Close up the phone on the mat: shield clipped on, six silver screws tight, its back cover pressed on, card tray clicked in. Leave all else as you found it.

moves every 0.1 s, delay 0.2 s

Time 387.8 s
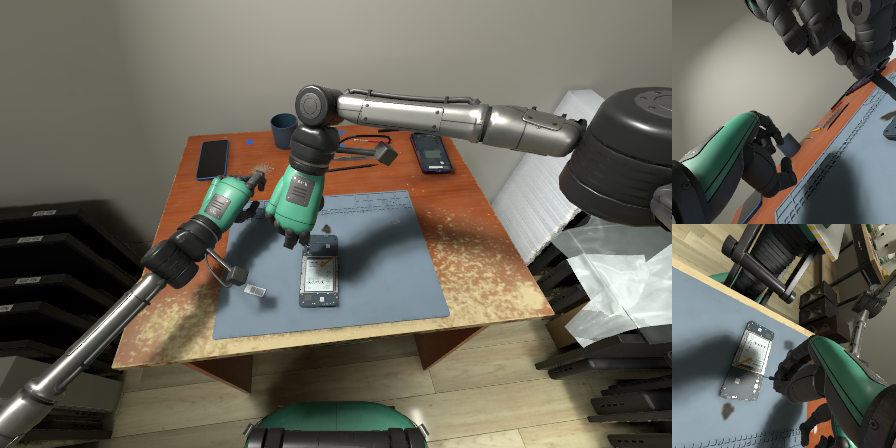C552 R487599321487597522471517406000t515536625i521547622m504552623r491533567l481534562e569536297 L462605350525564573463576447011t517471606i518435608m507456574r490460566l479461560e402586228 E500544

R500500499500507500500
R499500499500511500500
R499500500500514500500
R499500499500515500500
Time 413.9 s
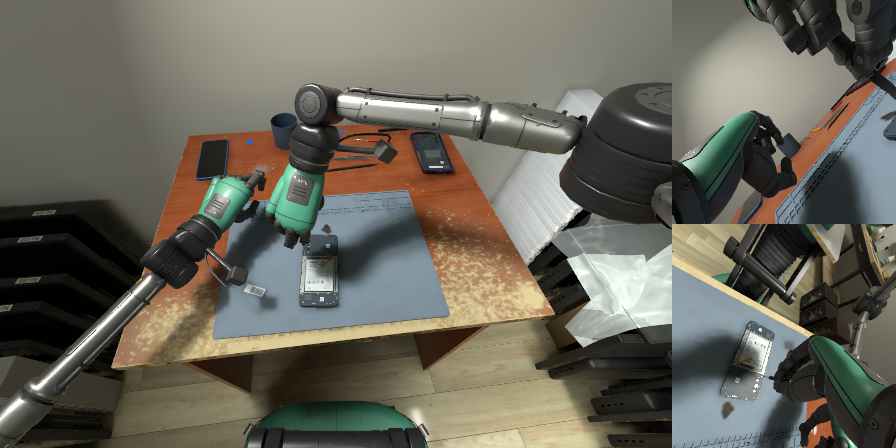C552 R487599321487597521471517406000t515536625i521547622m504552623r491533567l481534562e568535297 L462605350525564573463576447011t517471606i518435608m507456574r490460566l479461560e402586228 E500544

R500501500
hold
hold
hold
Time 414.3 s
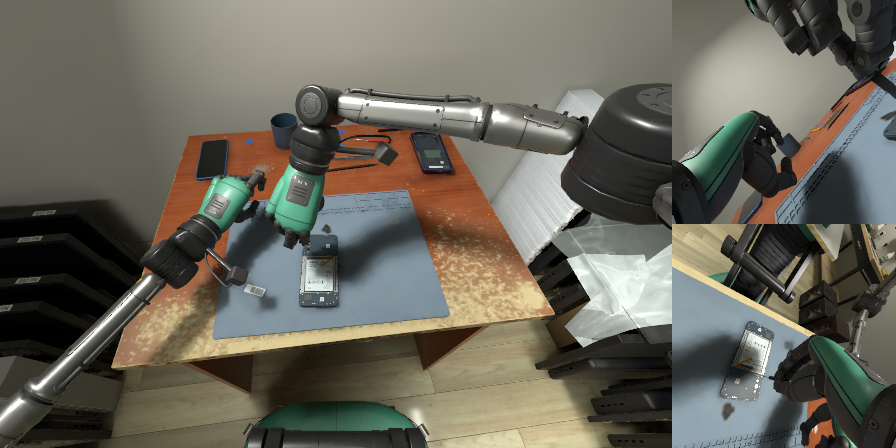C552 R487599321487597522471517406000t515536625i521547622m504552623r491533567l481534562e569535297 L462605350525564573463576447011t517471606i518435608m507456574r490460566l479461560e402586228 E500544

R500498500
hold
R499498500500501500500
R499499500500503500500
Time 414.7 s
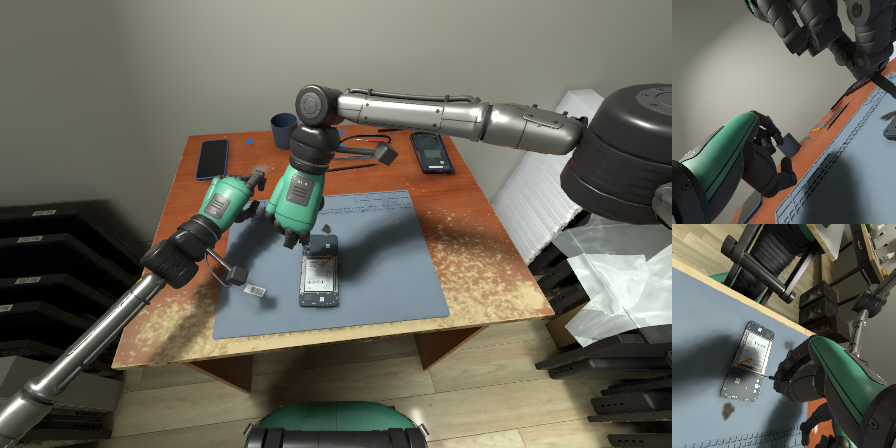C552 R487599321487597522471517406000t515536625i521547622m504552623r491533567l481534562e569535297 L462605350525564573463576447011t517471606i518435608m507456574r490460566l479461560e402586228 E500544

R500500500
R501500500500502500500
R501501499
hold
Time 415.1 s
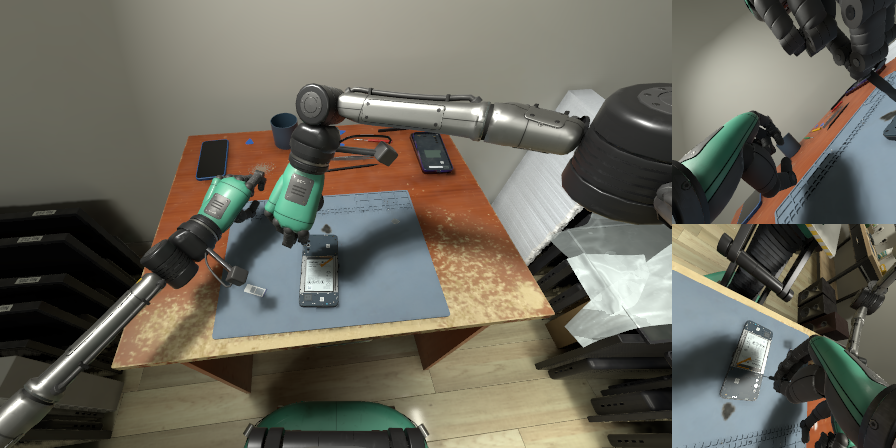C552 R487599321488597522468517407000t515536625i521547622m504552623r491533567l481534562e569535297 L462605350525564573463576447011t517471606i518435608m507456574r490460566l479461560e402586228 E500544

hold
hold
R500499500
hold
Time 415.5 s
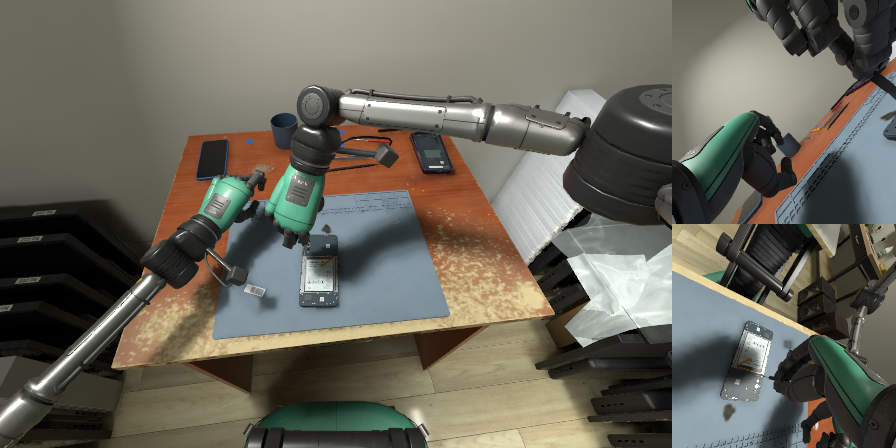C552 R487599321488597522468517407000t515536625i521547622m504552623r491533567l481534562e569535297 L462605350525564573463576447011t517471606i518435608m507456574r490460566l479461560e402586228 E500544

R499498500500501500500
R499499500500503500500
hold
R501501500500502500500
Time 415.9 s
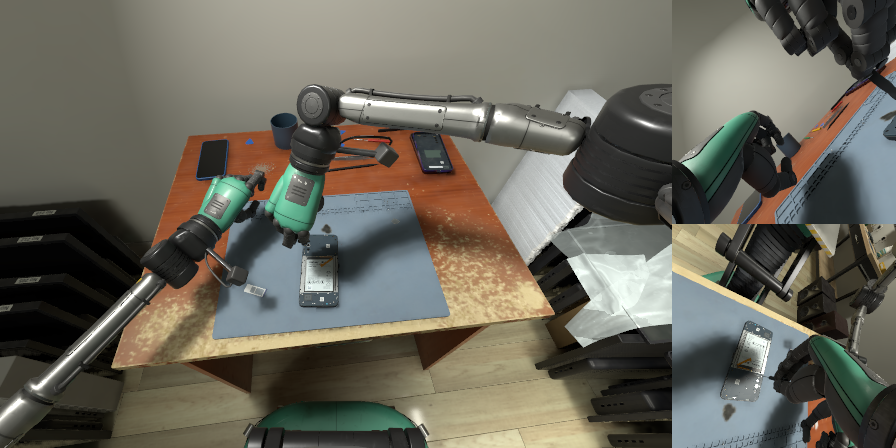C552 R487599321488597522466517407000t515536625i521547622m504552623r491533567l481534562e569535297 L462605350525564573463576447011t517471606i518435608m507456574r490460566l479461560e402586228 E500544

hold
hold
hold
hold
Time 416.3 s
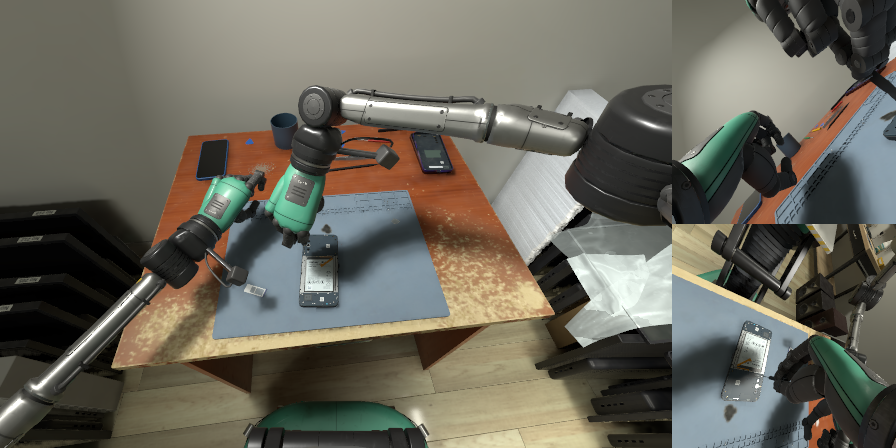C552 R487599321489597522464517408000t515536625i521547622m504552623r491533567l481534562e570535297 L462605350525564573463576447011t517471606i518435608m507456574r490460566l479461560e402586228 E500544

R500499500
R499498500500502500500
R499499500500503500500
hold
R501500499500502500500
R500500499
R500501500
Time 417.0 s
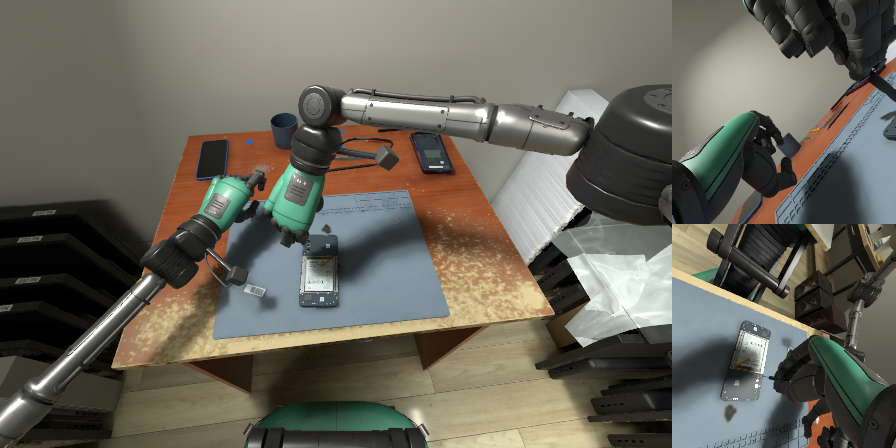C552 R487599321490597523462517409000t515536625i521547622m504552623r491533567l481534562e570535297 L462605350525564573463576447011t517471606i518435608m507456574r490460566l479461560e402586228 E500544

hold
hold
hold
hold
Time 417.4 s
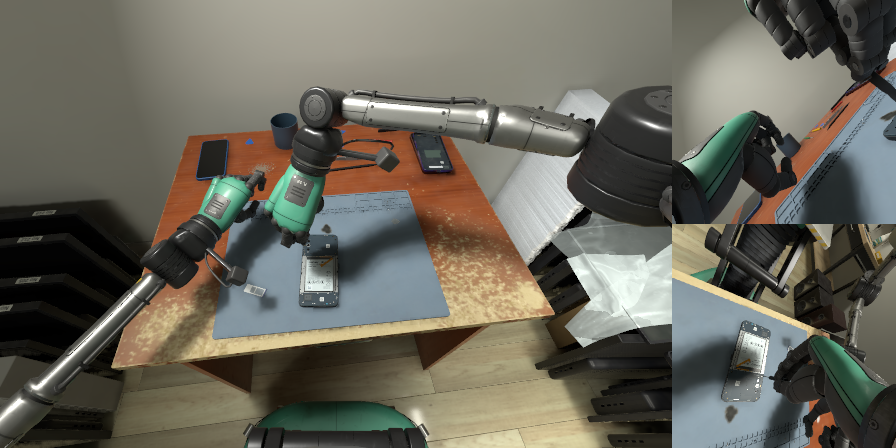C552 R487599321490597523461517410000t515536625i521547622m504552623r491533567l481534562e570535297 L462605350525564573463576447011t517471606i518435608m507456574r490460566l479461560e402586228 E500544

hold
R500501500
hold
R501501500500503500500
R500500500500507500500
R500500499500511500500
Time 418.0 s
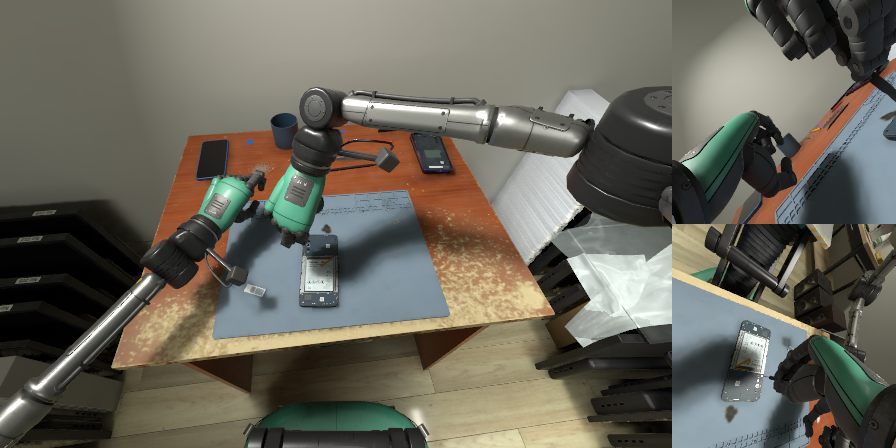C552 R487599321490597523459517411000t515536625i521547622m504552623r491533567l481534562e571535297 L462605350525564573463576447011t517471606i518435608m507456574r490460566l479461560e402586228 E500544

R500500499500513500500e507496499
R500501500500514500500
R500500500500514500500
R500500499500514500500t500501499
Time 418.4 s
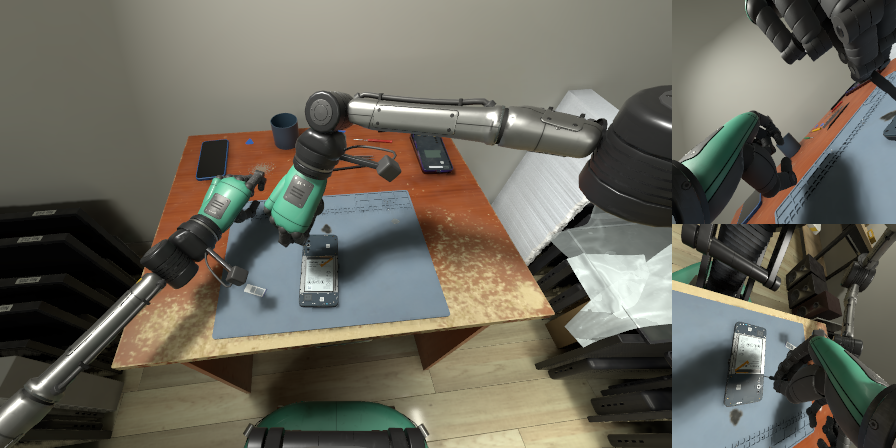C552 R487599321494597524445517418000t515536625i521547622m504552623r491533567l481534562e573534296 L462605350525564573463576447011t517471606i518435608m507456574r490460566l479461560e402586228 E500544

R499500499500515500500i500501500
R499500499500515500500
R499500500500514500500t500503499i500502501
R500500500500512500500t500505499
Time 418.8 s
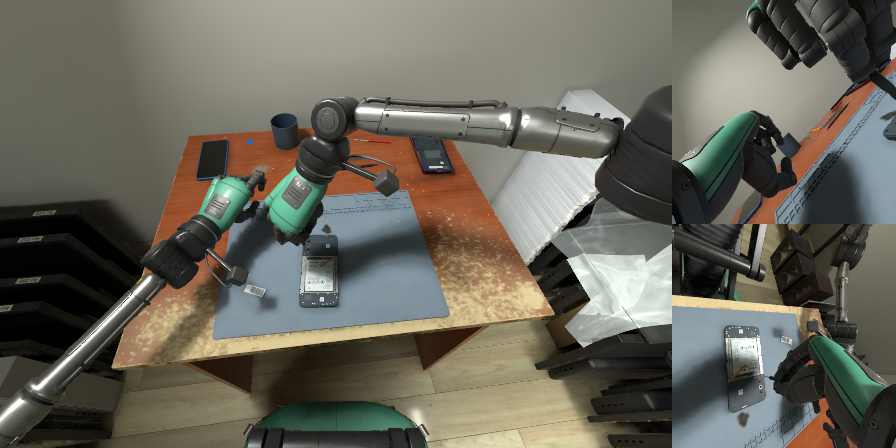C552 R487600321500597525428517433000t515535624i521547622m504551623r491533567l481534562e576534295 L462605350525564573463576447011t517471606i518435608m507456574r490460566l479461560e402586228 E500544

R499500499500509500500t500506499e503494500
R500500500500505500500
R500500500
hold
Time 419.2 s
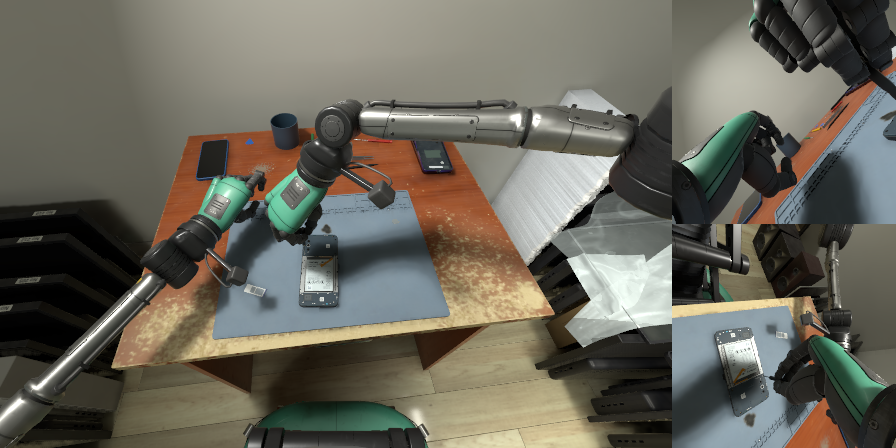C552 R487600321503597525421517441000t515536625i521548622m504552623r491533567l481534562e578532295 L462605350525564573463576447011t517471606i518435608m507456574r490460566l479461560e402586228 E500544

hold
R500499500
R500498500
R500497500
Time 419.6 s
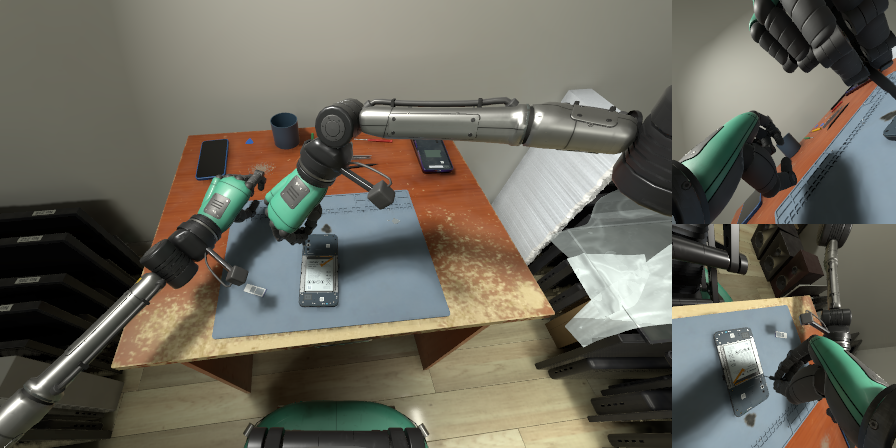C552 R487599321503597525421517441000t515536625i521548623m504552623r491533567l481534562e578531295 L462605350525564573463576447011t517471606i518435608m507456574r490460566l479461560e402586228 E500544

hold
R500498500
R500498500
hold
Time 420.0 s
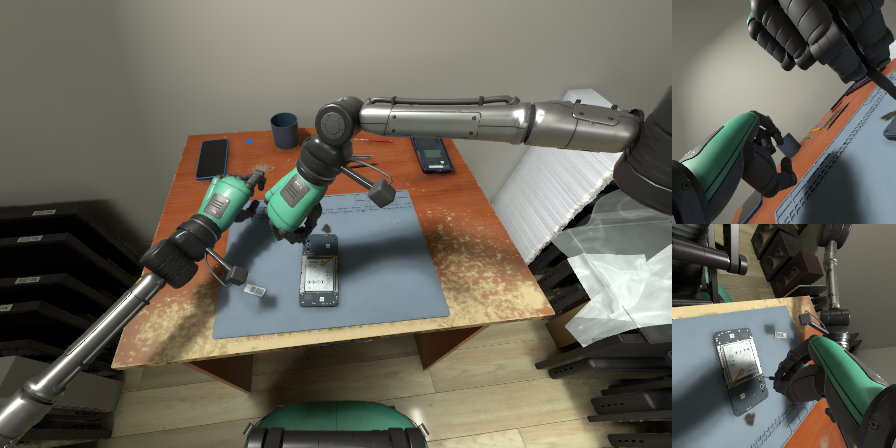C553 R487599321503597525421517441000t515536625i521549623m504552623r491533567l481534562e578531295 L462605350525564573463576447011t517471606i518435608m507456574r490460566l479461560e402586228 E500544

hold
hold
R499498500500500499500 L500499504
R498497500501502497500 L500498509
R499498503500510497500 L501498512
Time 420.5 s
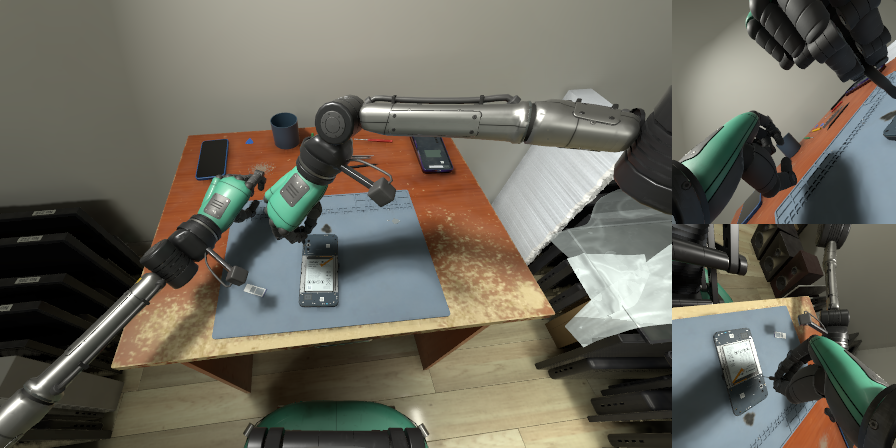C553 R487598321503597525421518441000t515536625i521549623m504552623r491533567l481534562e578531295 L462605350525564573463576447011t517471606i518435608m507456574r490460566l479461560e402586228 E500544

R500499506500520499500 L501498512
R502500512500533500500
R502499516500543500500e503482499
R503499518500548500500e501478499
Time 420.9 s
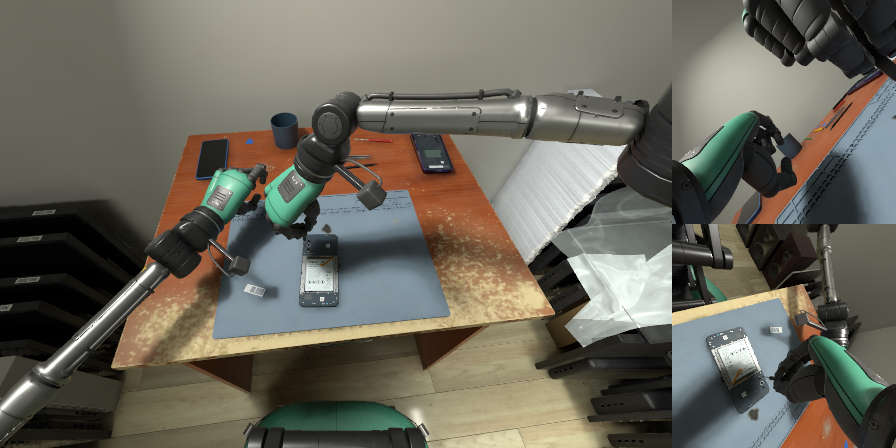C553 R487598323512597523409520463000t515536625i521549623m504552623r491533567l481534562e578528295 L463605354525564573463576447011t517471606i518435608m507456574r490460566l479461560e402585233 E500544

R502499518500549500500e496479500
R503500518500549500500e492483501
R503499520500550500500 L500500501
R504499520500550500500
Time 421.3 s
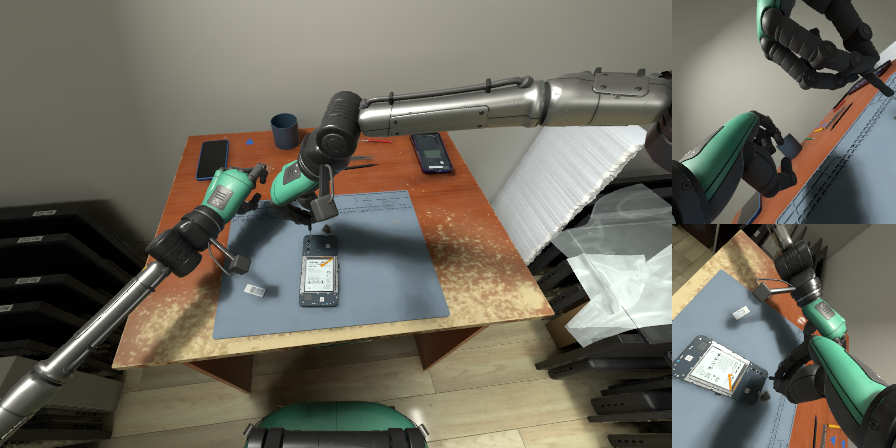C552 R489598331525597508409520535000t515536625i521549623m504552623r491533567l481534562e576521296 L463605354525564573463576447011t517471606i518435608m507456574r490460566l479461560e402586233 E500544

R504500520500550500500
R505500520501550500500e478498504
R505499520501550500500e475498504
R506499520500550500500e472501504
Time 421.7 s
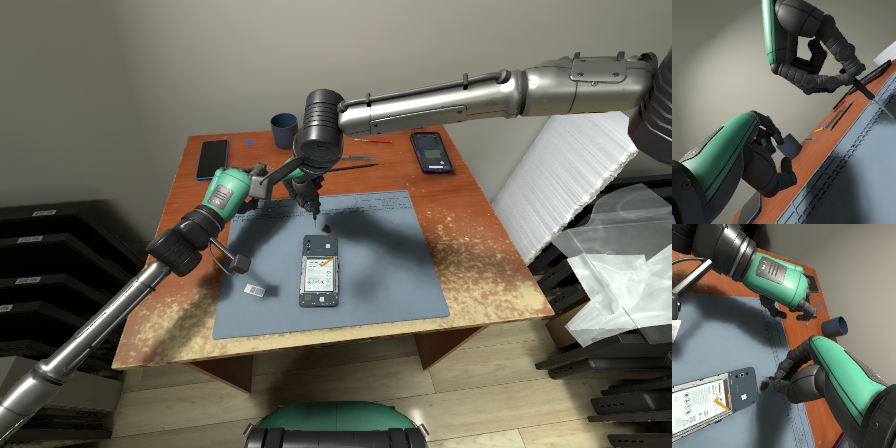C552 R491598339524597491452520585000t515536625i521549623m504552623r491533567l481534562e570519297 L463605355525564573463576447011t517471606i518435608m507456574r490460566l479461560e402585233 E500544

R506500520499549500500e472505503
R507500520499549500500e471507502
R507500518500548499500e470509501
R506500514500540499500e474509500 L500500499
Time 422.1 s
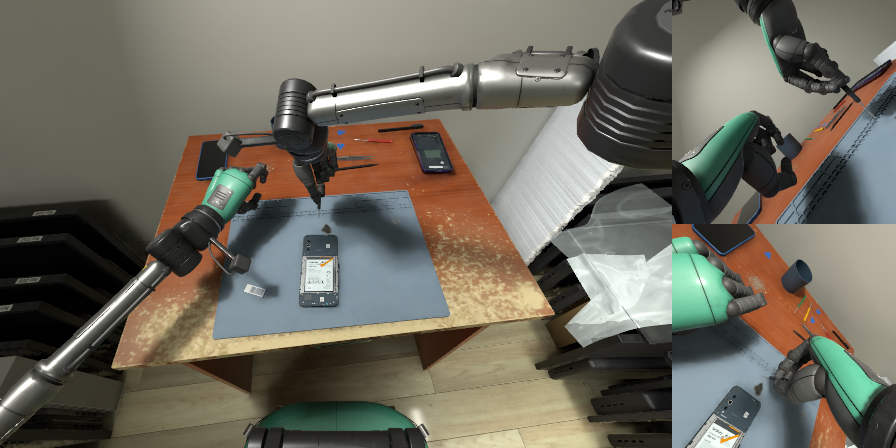C552 R493598346514597479508520598000t515536625i521549623m504552623r491533567l481534562e559520298 L463605355525564573463576447011t517471606i518435608m507456574r490460566l479461560e403585233 E500544

R505500510500529499500e479507500
R503502506500516500500
R501504502
R500504500
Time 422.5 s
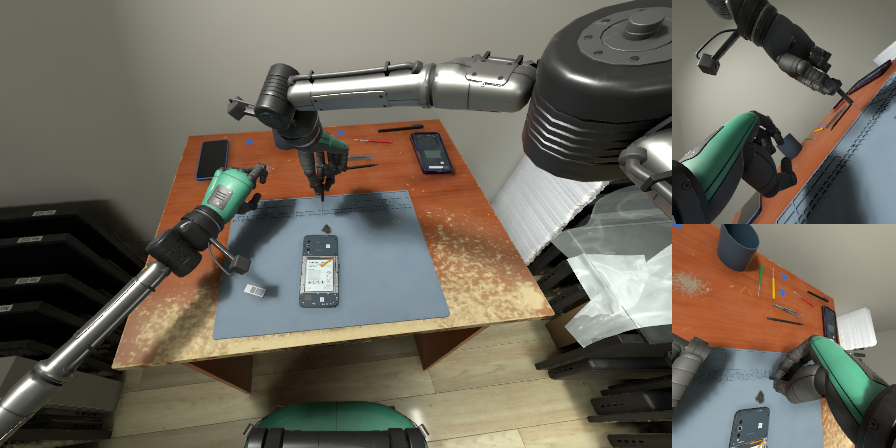C552 R495598350505596474549520585000t516536625i521549623m504552623r491533567l481534562e551523298 L463605354525564573463576447011t517471606i518435608m507456574r490460566l479461560e403586233 E500544

R500503500
hold
hold
R500500499
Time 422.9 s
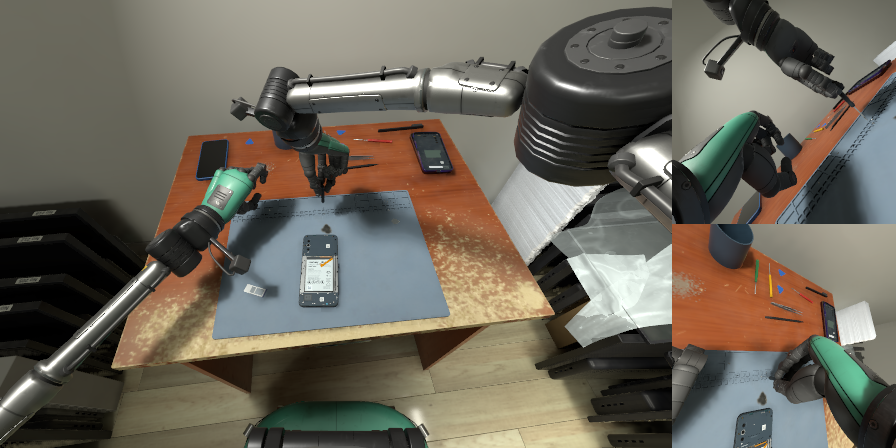C552 R495599351505597474549520585000t515536625i521549623m504552623r491533567l481534562e550524298 L463605354525564573463576447011t517471606i518435608m507456574r490460566l479461560e402585233 E500544

hold
hold
R501501501
R502502501
R501503501
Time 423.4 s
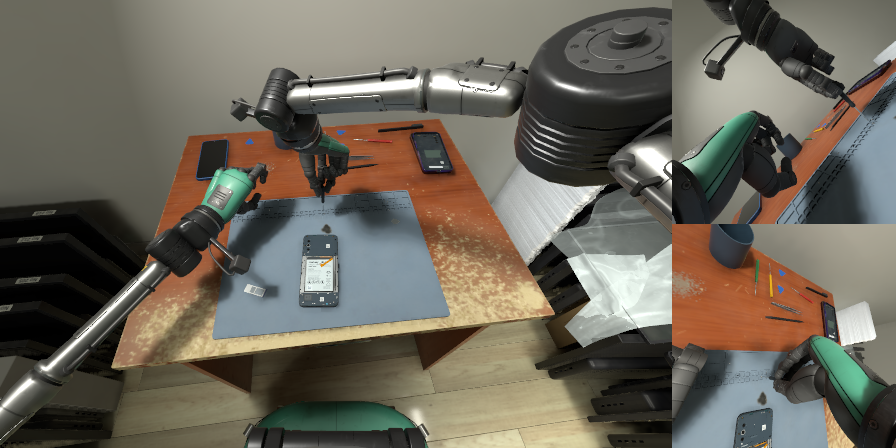C552 R495599351505597474549520585000t516536625i521549623m504552623r491533567l481534562e550524298 L463605354525564573463576447011t517471606i518435608m507456574r490460566l479461560e402585233 E500544

R501502500
R500502499
hold
hold
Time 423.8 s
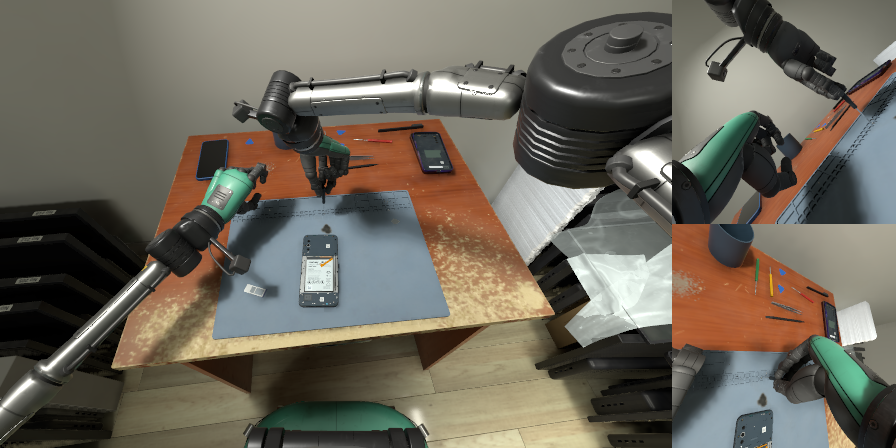C552 R495601351505597474549520585000t516536625i521549623m504552623r491533567l481534562e550525298 L463605354525564573463576447011t517471606i518435608m507456574r490460566l479461560e402585233 E500544

hold
R500500499
hold
R500498499
R500497500
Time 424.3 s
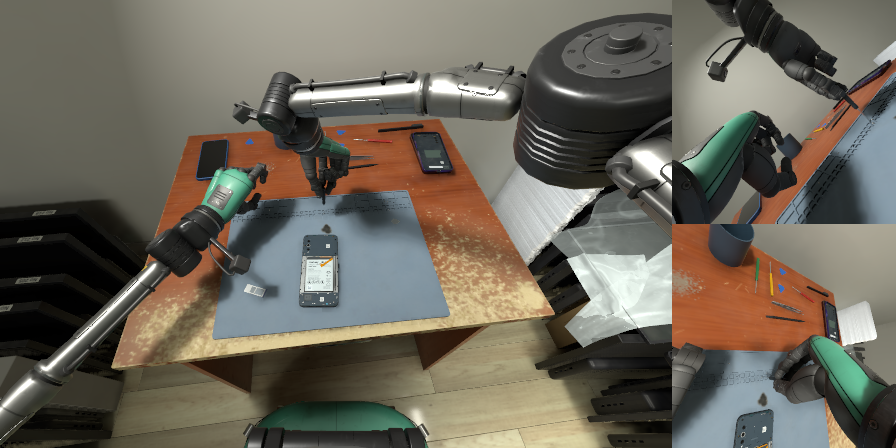C552 R495601350505597474549520585000t516536625i521549623m504552623r491533567l481534562e551525298 L463605354525564573463576447011t517471606i518435608m507456574r490460566l479461560e402585233 E500544

R500496500
R501496500
R500494500
R500494500
